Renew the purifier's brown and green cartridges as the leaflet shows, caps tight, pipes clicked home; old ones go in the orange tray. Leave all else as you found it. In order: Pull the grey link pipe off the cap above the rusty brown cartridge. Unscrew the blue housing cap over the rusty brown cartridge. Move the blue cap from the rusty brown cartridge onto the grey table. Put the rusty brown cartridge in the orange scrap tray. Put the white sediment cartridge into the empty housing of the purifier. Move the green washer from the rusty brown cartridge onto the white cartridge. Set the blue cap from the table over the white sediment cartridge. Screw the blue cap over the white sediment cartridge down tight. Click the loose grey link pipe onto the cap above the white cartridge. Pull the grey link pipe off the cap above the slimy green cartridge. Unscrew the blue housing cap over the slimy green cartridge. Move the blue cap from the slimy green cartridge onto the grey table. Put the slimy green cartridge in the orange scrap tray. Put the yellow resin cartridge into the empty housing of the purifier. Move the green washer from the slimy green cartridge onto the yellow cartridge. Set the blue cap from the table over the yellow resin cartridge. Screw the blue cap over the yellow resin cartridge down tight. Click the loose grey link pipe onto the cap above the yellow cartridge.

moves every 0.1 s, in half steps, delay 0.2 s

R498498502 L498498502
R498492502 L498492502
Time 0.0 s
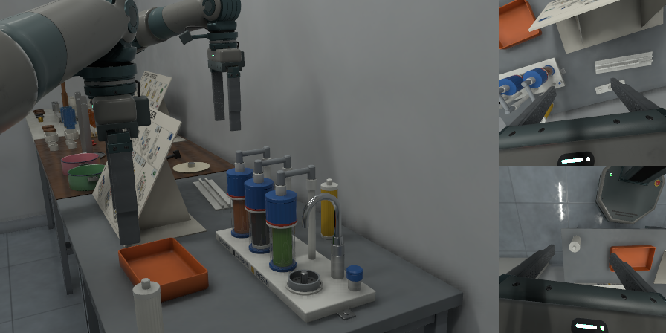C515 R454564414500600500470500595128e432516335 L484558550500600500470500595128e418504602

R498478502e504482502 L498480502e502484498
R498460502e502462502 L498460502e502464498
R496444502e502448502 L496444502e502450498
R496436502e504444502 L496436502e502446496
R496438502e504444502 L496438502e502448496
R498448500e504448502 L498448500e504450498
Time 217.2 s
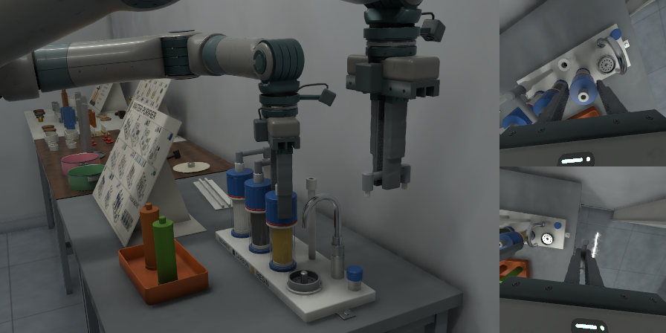C515 R544556420500600500543500410009e474480371 L511582472499600500509500400065e461514541

L498418502
L496418504
L493420510500498500509e494456500
L488434525500488500500e491460513
L482446539500474500509
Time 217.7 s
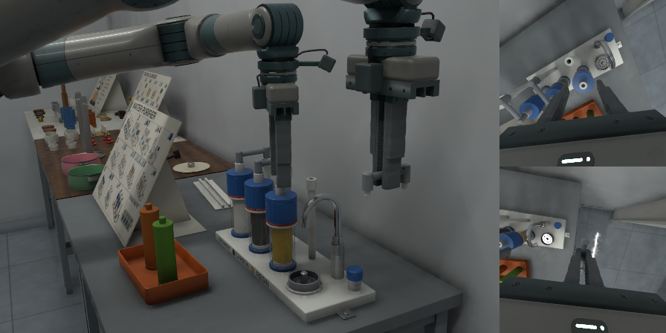C515 R544556420500600500543500410009e474480371 L511566472500600500509500400072e461506541

R495496508 L476458558500462500500
R489498517 L471466574500458500508
R480498537 L463470588500456500500
R469496556 L460474599500458500508e457486585
R459496581 L458478601500458502500
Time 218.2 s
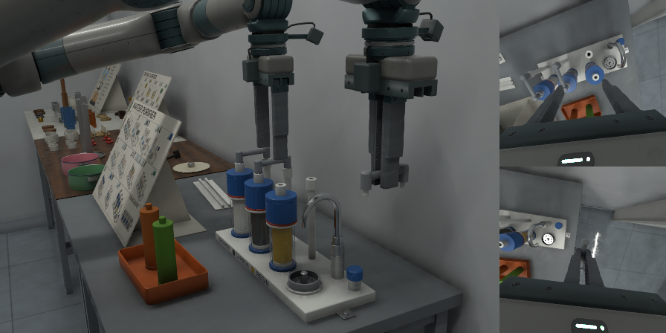C515 R543556422500600500543500410009e474480372 L506557484500600500533500406089e455500552

R450496599 L460482597500456502509
R443496614 L462484593500456502500
R439496620 L462486593500456500507
R438496622e499486578 L462486597500456500500
R438496622 L458488601500458500509
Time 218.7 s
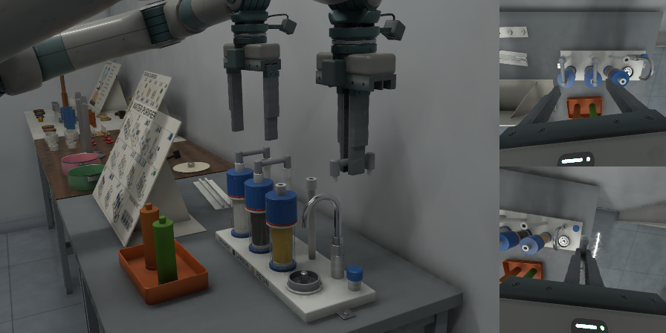C515 R534556442500600500543500410009e474477382 L498553505500600500561500421113e445498570

R439500620 L460492597500458502500e442500568
R439508618 L463500586500458502506e446502560
R446520604 L470510570502458502500
R457530583 L475518556502462502500
R471532554 L484522537502474500500
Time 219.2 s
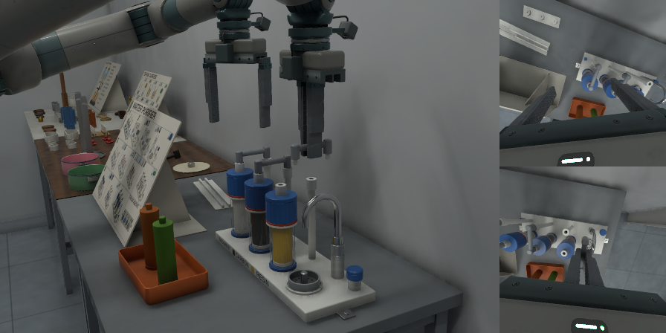C515 R521557468500600499543500410009e473474399 L491553524500600499582499443128e432499585

R484530527 L489522521
R491520511 L494516506500496500500
L496508500
hold
hold
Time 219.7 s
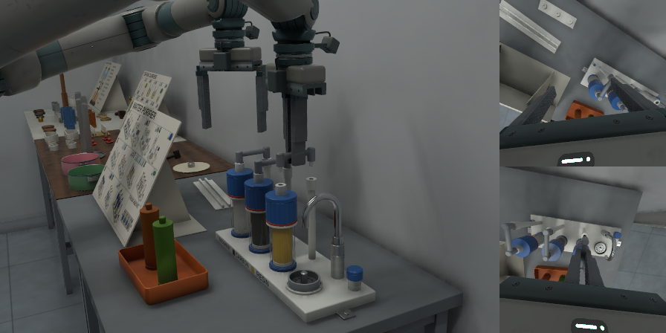C515 R518563475500600500543500410009e474477404 L489557530500600500588500453128e429501589

hold
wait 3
R500498494 L500498494
hold
R500498494
hold
